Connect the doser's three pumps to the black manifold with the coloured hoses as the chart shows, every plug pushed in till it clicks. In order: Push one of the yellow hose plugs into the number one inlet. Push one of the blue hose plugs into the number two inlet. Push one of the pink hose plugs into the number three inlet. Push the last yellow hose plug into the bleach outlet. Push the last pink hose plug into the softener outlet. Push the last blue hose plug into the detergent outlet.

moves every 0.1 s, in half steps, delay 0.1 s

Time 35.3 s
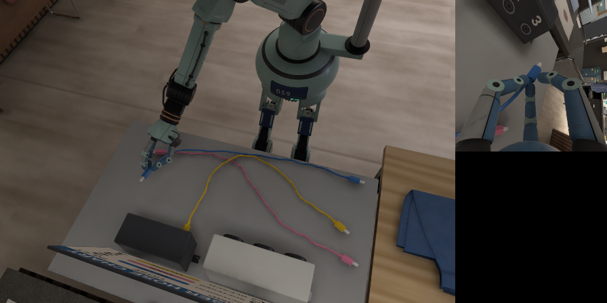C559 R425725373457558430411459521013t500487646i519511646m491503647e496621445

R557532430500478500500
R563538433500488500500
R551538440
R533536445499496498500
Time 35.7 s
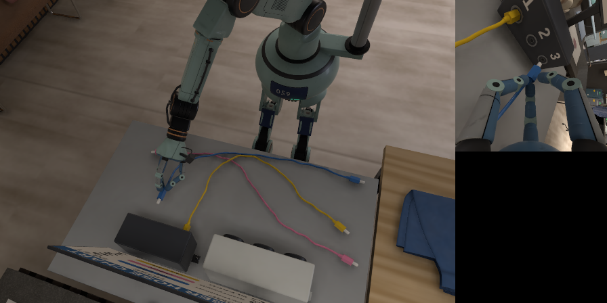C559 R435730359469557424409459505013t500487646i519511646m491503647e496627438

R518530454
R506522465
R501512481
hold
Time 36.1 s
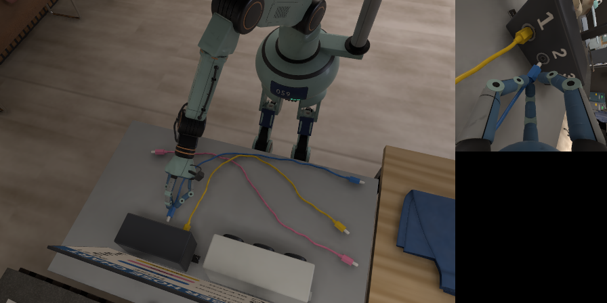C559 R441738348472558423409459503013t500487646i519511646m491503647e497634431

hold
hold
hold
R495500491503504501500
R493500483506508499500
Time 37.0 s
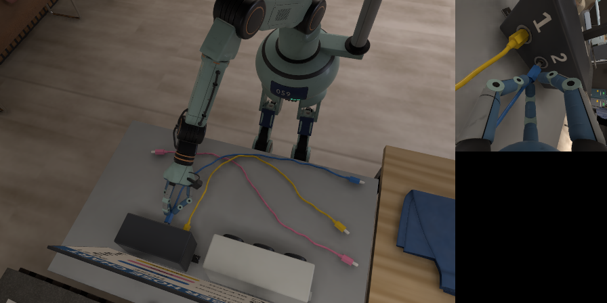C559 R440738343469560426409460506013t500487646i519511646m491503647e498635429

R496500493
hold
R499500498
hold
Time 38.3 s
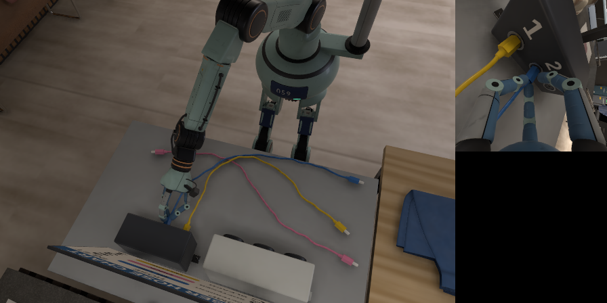C559 R439737338468563430408461507014t500487646i519511646m489502648e499637427

R488502486t500516497m514501494
R488504486t500516494m513495494
R491506491t500514491m509489495
R492504498
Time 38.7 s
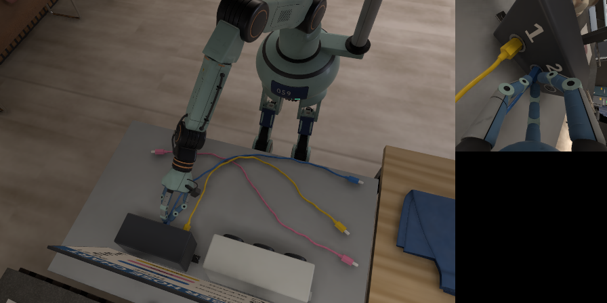C559 R439737338468563430408461506010t500493650i519511646m496511646e499637427

R493504499t500498495m495490500
R494504501t500494496m492485500
R497504502t500494495m489483499
Rt500501494m490484499
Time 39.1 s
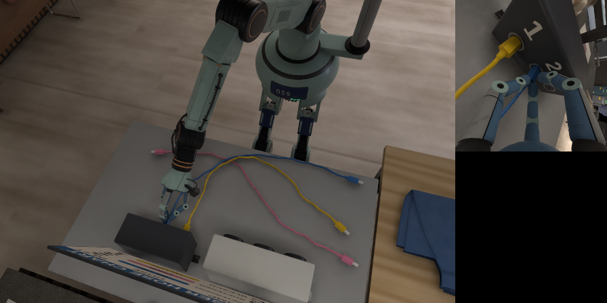C559 R439737338468563429408461507011t500488647i519511646m493505647e499636428

Rt500507496m492489499
Rt500512499m496496500
Rt500513502m501502500
Rm506507500
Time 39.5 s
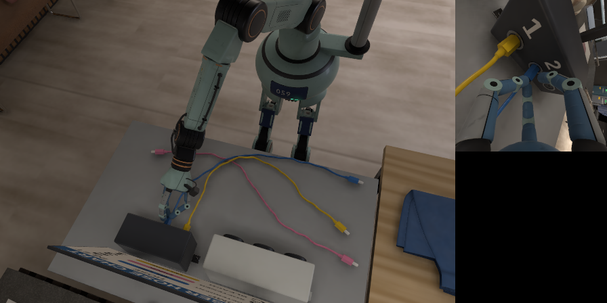C559 R438737339467562429408460507014t500488644i519511646m488499647e499636428

Rm512508498
Rm515507496
Rm511502496
Rm500496499
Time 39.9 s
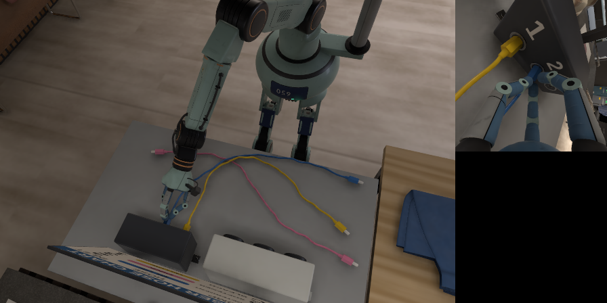C559 R439737339468563429408461507008t500495647i519511646m495508647e499636428

Rt500498499m488498501
Rt500492500m487499502
Rt500486499m489500501
R497504499t500483500
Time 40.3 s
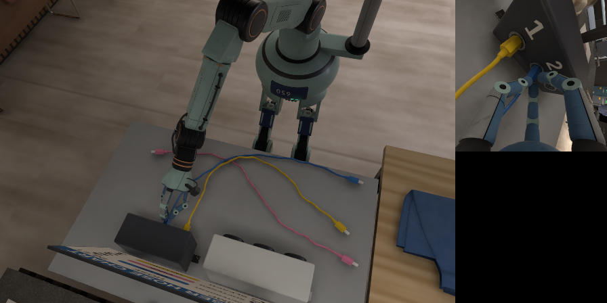C559 R439737339468563429408461507008t500494647i519511646m495508646e499636428

Rt500484500
Rt500497501
Rt500506501
Rt500509500
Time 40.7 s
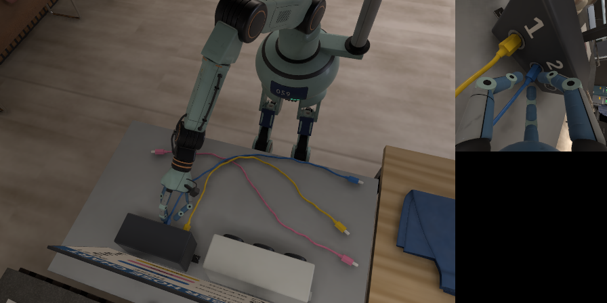C559 R438738339468563429408461507025t500476646i519511646m487508646e498637428

hold
hold
hold
R504484511500502500500
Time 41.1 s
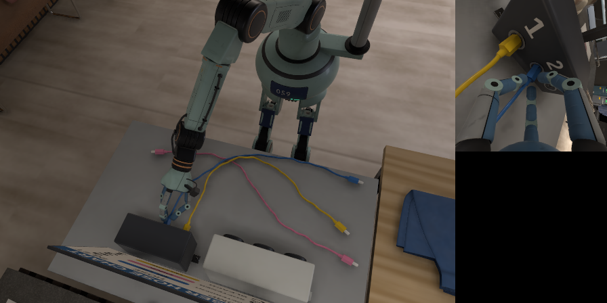C559 R439738339468563429408461507019t500484647i519511646m487508646e498637428

R507468526498506501500
R509456541498514501500
R507456553498522501500
R504462557497528502500
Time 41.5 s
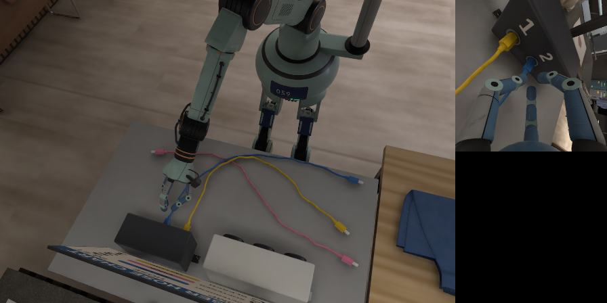C559 R440732344464562430409460512019t500484647i519511646m487508646e501630431

R501472555497534504500
R497478552497536504500
R495484553497536504500
R494490551499536503500
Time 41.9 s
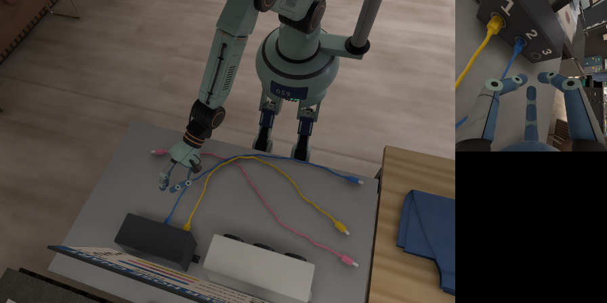C559 R439724358445559441417459537019t500484647i519511646m487508646e508621435

R497496552499536503500
R500500553499536503500
R501506555499536503500
R501512556501538502500
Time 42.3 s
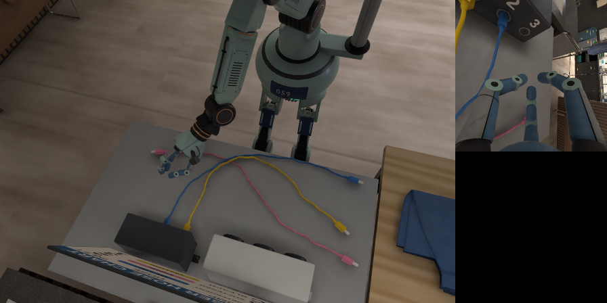C559 R439724370430557457430459558019t500484647i519511646m487508646e512617436

R502516558500538500500
R504520557500536500500
R504524557500536500500
R503532560502538499500
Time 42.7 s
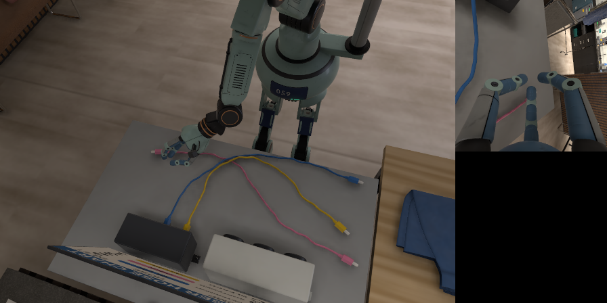C559 R439727382422557474446459573019t500484647i519511646m487508646e514618435

R502536558502536499500
R498542554500534500500
R493548550500530500500
R489548534502520499500
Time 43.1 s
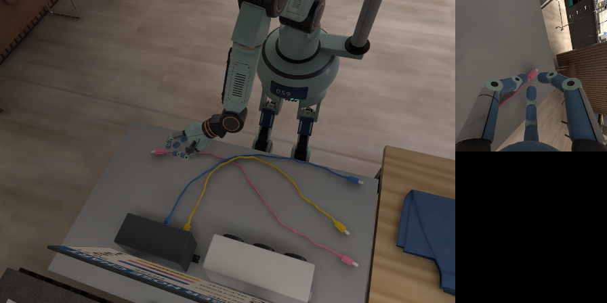C559 R439736397419558498469460586019t500484647i519511646m487508646e513622431

R487540518502512499500
R490522508
hold
R500500500
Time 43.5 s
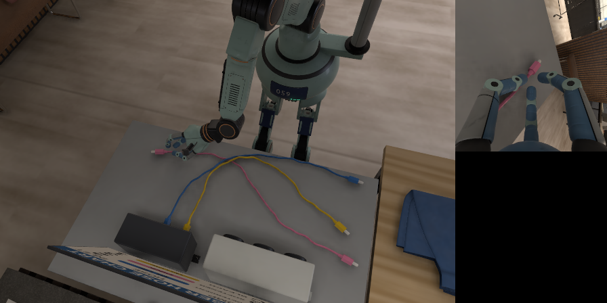C559 R437743401419558504475459588019t500484647i519511646m487508646e509628427

hold
hold
R483506503
R469514506
R464518506500498500500
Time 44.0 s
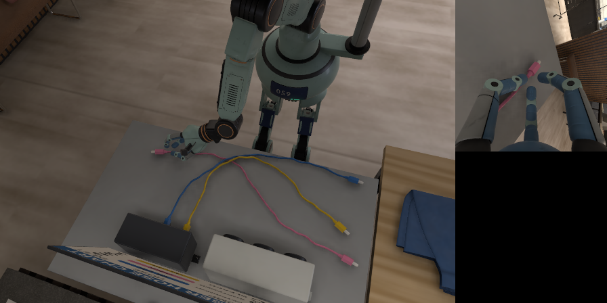C559 R434744401419558505475459588019t500484647i519511646m487508646e508629427

R471520505
R481520503
R489518501
R496510500
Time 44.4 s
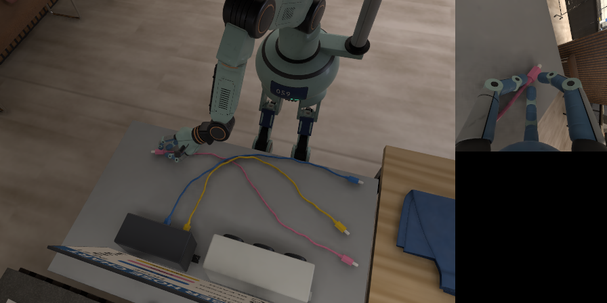C559 R429748402419558504475459588019t500484647i519511646m487508646e503633427

hold
Rt500499501
hold
Rt500498501
Rt500497501
Rt500496501
Rt500496502
Rt500496502
R497500499t500495502
R497498499t500495502
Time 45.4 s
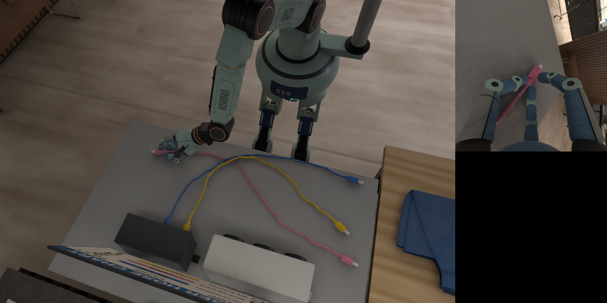C559 R429749402419558504475459588019t500485647i519511646m487508646e503634426

hold
Rt500497501
Rt500499500
Rt500501499
Rt500504499m506496500
Rt500515498
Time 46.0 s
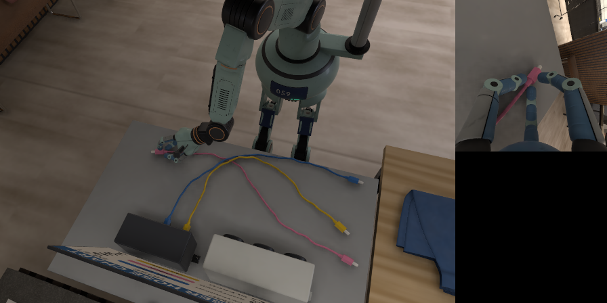C559 R428748402419558504475459588019t500483647i519511646m487508646e503634427

Rt500511499
Rt500508499m504497499
Rt500508498m507492498
Rt500508497m510487496
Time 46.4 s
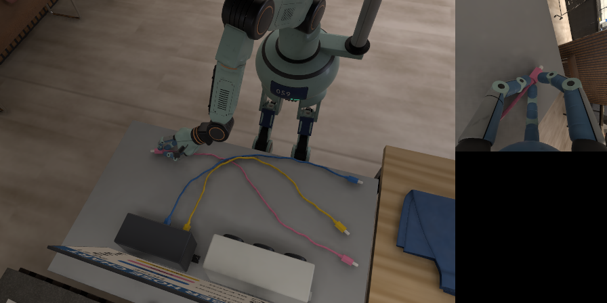C559 R428748402419558504475459588013t500491648i519511646m490509648e503634427

Rt500509495m512484493
Rt500510493m513481490
Rt500511491m513480487
hold
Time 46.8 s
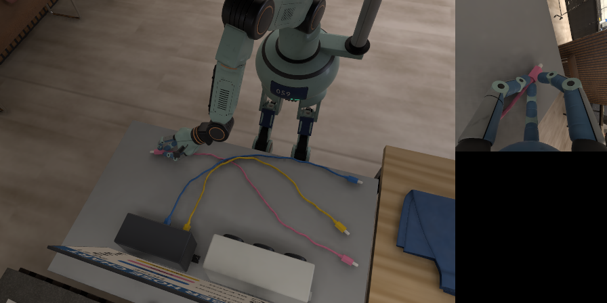C559 R428748402419558504475459588012t500490648i519511646m492506649e503634427

hold
hold
hold
R499482498498498501500
R497464495498496501500
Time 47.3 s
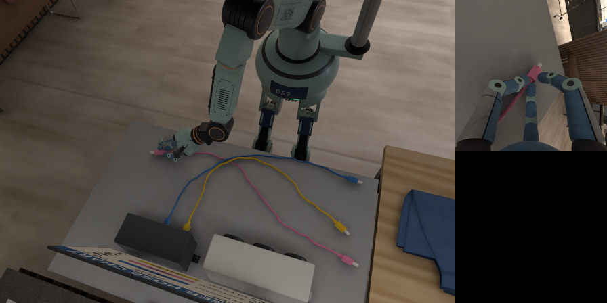C559 R428748402419558504475459588012t500488647i519511646m492504648e503634427

R492450486500490500500
R487446473502480499500
R481454462500472500500
R480468456499468498500
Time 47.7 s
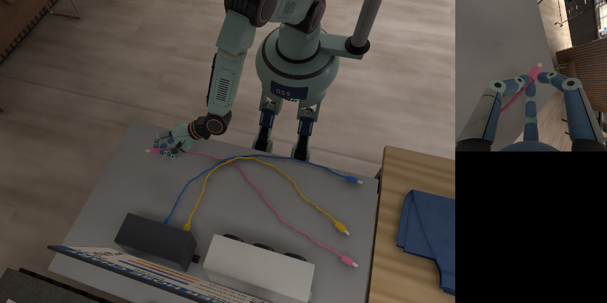C559 R427738398419558497467459585012t500488647i519511646m492504648e505626431

R480480456499464498500
R483486457498462501500
R487488459498464501500
R489490463500464500500
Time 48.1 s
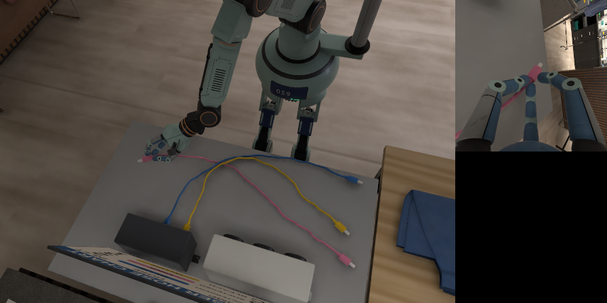C559 R423733388422558476446459574012t500488647i519511646m492504648e503624435

R491494464500464500500
R492496465499464498500
R492498465499462498500
R493498467499462498500
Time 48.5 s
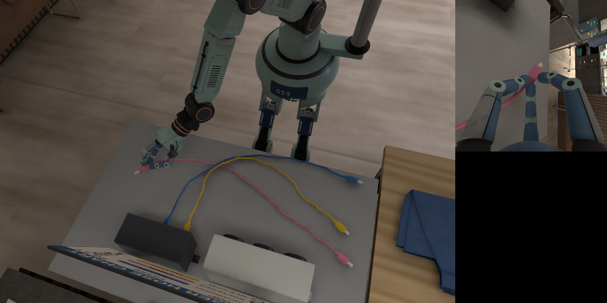C559 R421731379431558457429459557012t500488647i519511646m492504648e500623438

R495500466497464499500
R498500464497464499500
R503502464499462498500
R507504464500462500500
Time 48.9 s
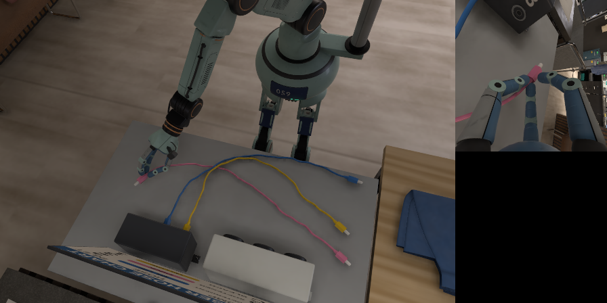C559 R420731373444558441417459539012t500488647i519511646m492504648e495626440

R516510459500464500500
R526514451499464498500
R528522448499470498500
R521526447499478498500
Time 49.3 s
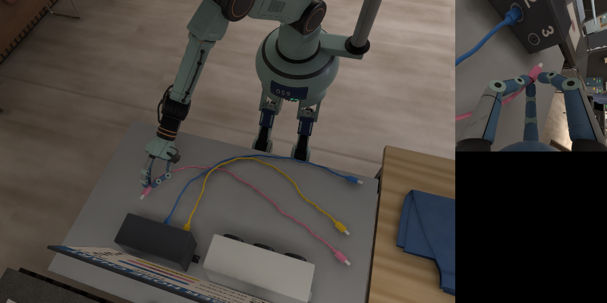C559 R424733362464559427410459512012t500488647i519511646m492504648e491630440

R510526456500488500500
R499520466500494500500
R499510482
R499504494
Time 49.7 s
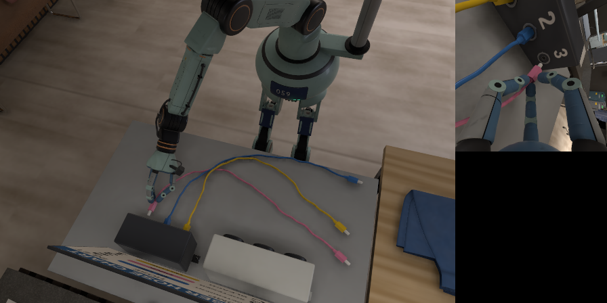C559 R427738352472559424409459502012t500488647i519511646m492504648e489637435

R500500500
hold
hold
R497498490502502499500
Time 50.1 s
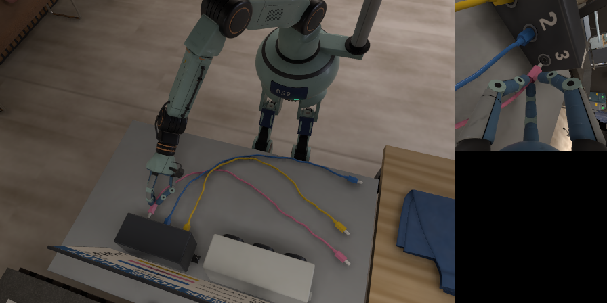C559 R427738351472559424409459502012t500488647i519511646m492504648e489638435

R493498483503502498500
R494498481
R493500483
R494500485
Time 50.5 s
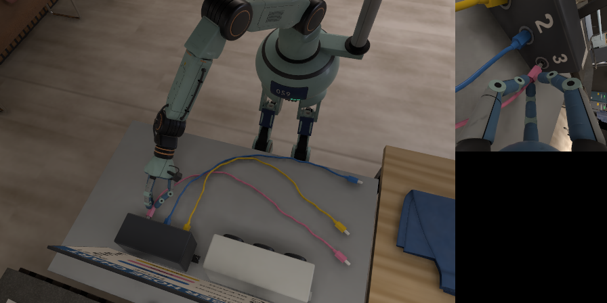C559 R425738348472560425408460502012t500488647i519511646m492504648e489639434

R495500487
hold
hold
hold
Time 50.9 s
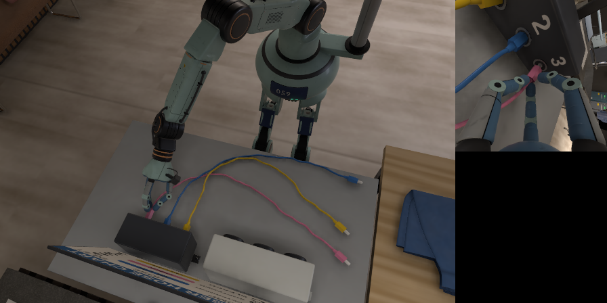C559 R425738346472560425408460502012t500488647i519511646m492504648e489641433

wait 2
R500496488506504499500
R499492482510506497500
R496490477506504499500t500506500m502500498
R491496475t500509500m504501497
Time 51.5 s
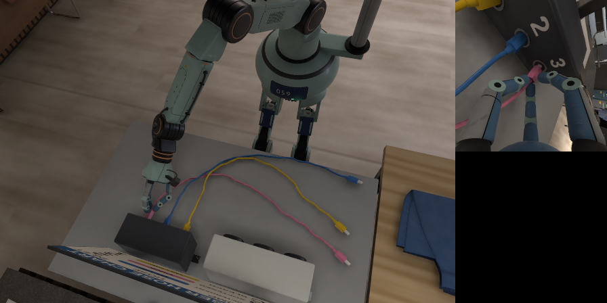C559 R425737345471563428408461503012t500488647i519511646m491504648e490640432

R493498474t500513498m506501495
R494500476t500515496m510499494
R489502476t500515494m511496494
R489504483t500514492m511492495
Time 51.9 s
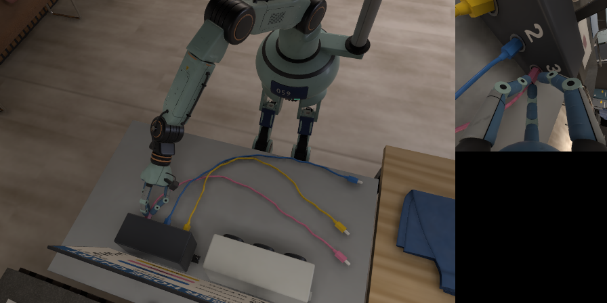C559 R424737342471564429408461503011t500492649i519511646m492508646e491641431

R490504485
R491504489t500500497m501495501
R494506494t500501495m502492501
R498506501t500503492m502490500
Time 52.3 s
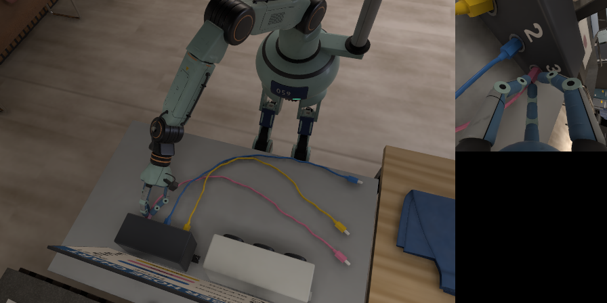C559 R424737342471564429408461503011t500490648i519511646m493506646e491641431

R502506503t500507492m502491500
R502506503t500508494m503492498
R502504503t500510499m502493496
R501504502
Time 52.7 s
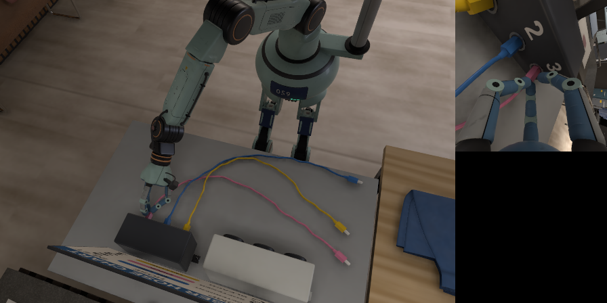C559 R424737343471564429408461503008t500492642i519511646m493503649e491641431

hold
Rt500495504m501500498
hold
hold
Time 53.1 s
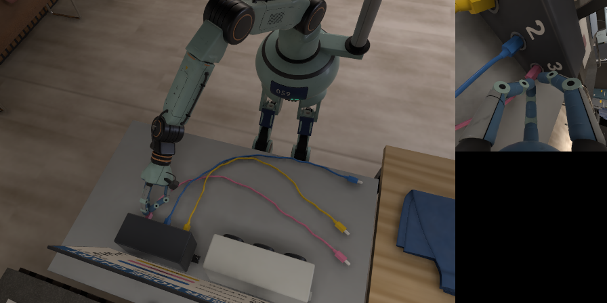C559 R424737343471564429408461503006t500498643i519511646m492505648e491640431

Rt500482504m495502498
Rt500477504m496501499
Rt500478503
Rt500476503m498501500
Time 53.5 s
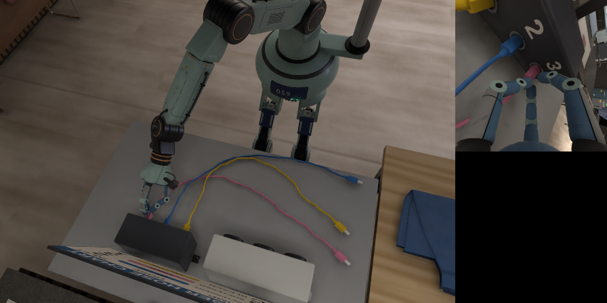C559 R424737344470564429408461503014t500489644i519511646m489507646e491640432

Rt500499501
Rt500509500
Rt500514499
hold
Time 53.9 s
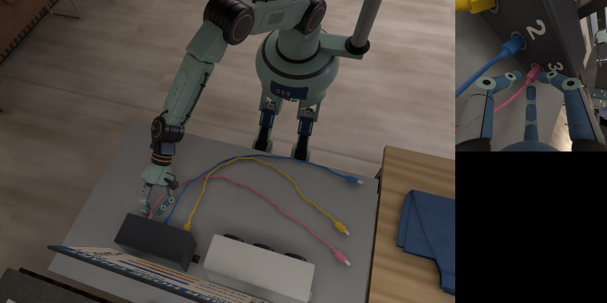C559 R424737343471564429408461503026t500472648i519511646m487508646e491641431

hold
hold
R512484509t500501500
R525470516500496500500
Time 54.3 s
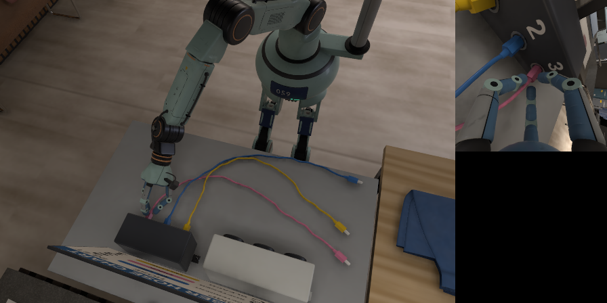C559 R424737343471564429408461503019t500484646i519511646m487508646e491641431

R545462516499492498500
R565464514497488499500
R584468508496482500500
R597474501496478500500
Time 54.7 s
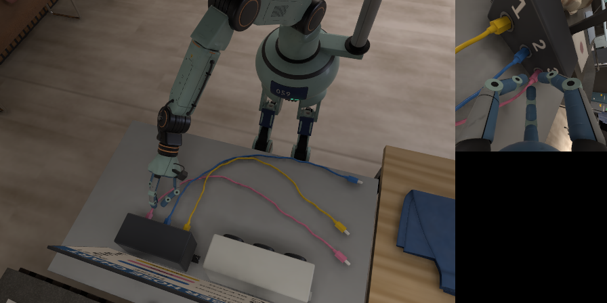C559 R434730347474563427408461499018t500485646i519511646m487508646e496631435

R603480496497476499500
R603484491497476499500
R602488489496476500500
R603490491496474500500
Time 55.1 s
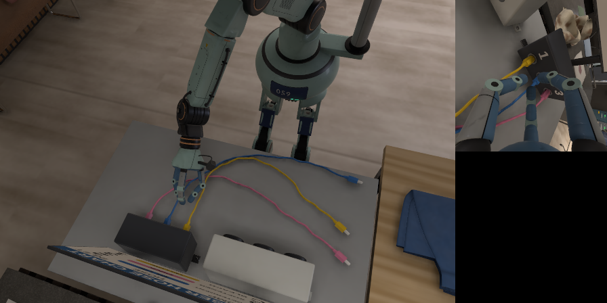C559 R456725346487561422409461485018t500485646i519511646m487508646e504623436

R604494493497474499500
R604496493497476499500
R604498493497474499500
R602502494497474499500
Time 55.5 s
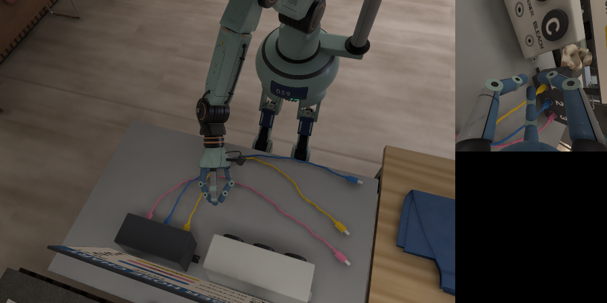C559 R479724345501559419414459470018t500485646i519511646m487508646e511618436

R601506497497476499500
R604508497499476498500
R602510498499476498500
R602514498500474500500
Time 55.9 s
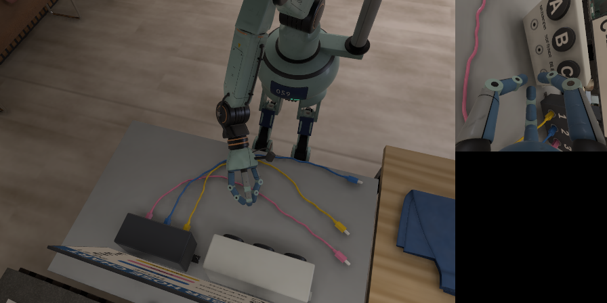C559 R502725344515557420421459455018t500485646i519511646m487508646e517617434

R601518501500476500500
R599520502499476498500
R599522502500476500500
R599526502502476499500
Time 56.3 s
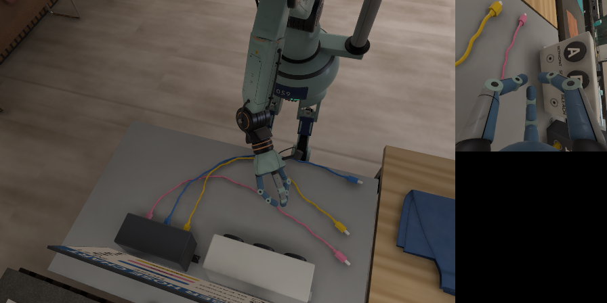C559 R524728344530557423430459442018t500485646i519511646m487508646e523617430

R598528500502476499500
R598532499500478500500
R587534495500482500500
R574536493500484500500
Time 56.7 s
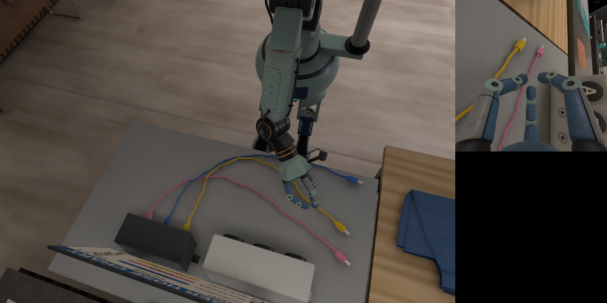C559 R546734344542558430441459431018t500485646i519511646m487508646e530621425

R551534492499488498500
R532532491499492498500
R515520494
hold
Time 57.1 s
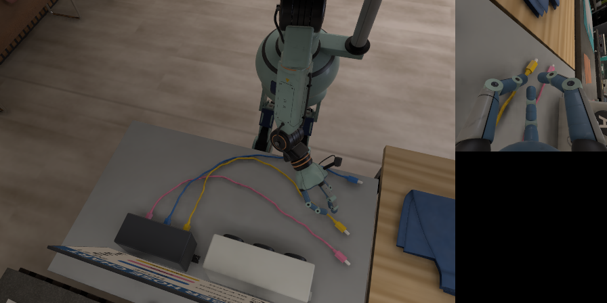C559 R559742342549557434447459426018t500485646i519511646m487508646e534627418

hold
R500500500
hold
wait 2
R507506487500496500500
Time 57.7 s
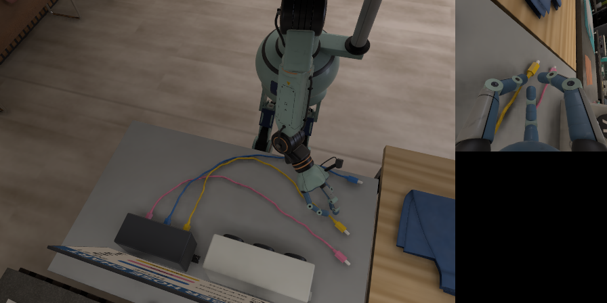C559 R560743342549557434448459425018t500485646i519511646m487508646e534628418

R513514474500494500500
R513520474503494501500
R512522480501494502500
R508520486500496500500
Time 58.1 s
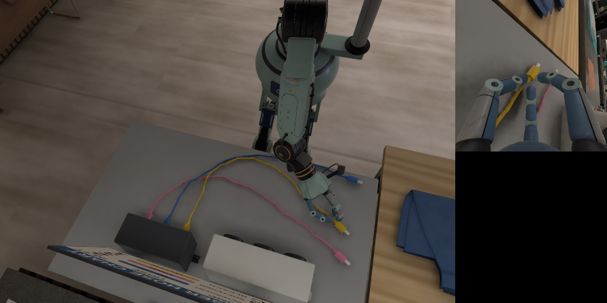C559 R562746337551558437451459423018t500485646i519511646m487508646e535632415

R505516493
R501508497
R500504500
Rt500499501
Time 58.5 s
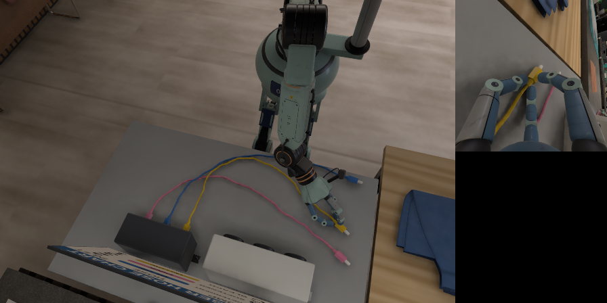C559 R563749336552558437452459422018t500485646i519511646m487508646e535635413

Rt500498502m499499501
Rt500496502
Rt500495502m498498501
Rt500494502
Rt500493502m497499501
Rt500492501
R502500499
R501498497
hold
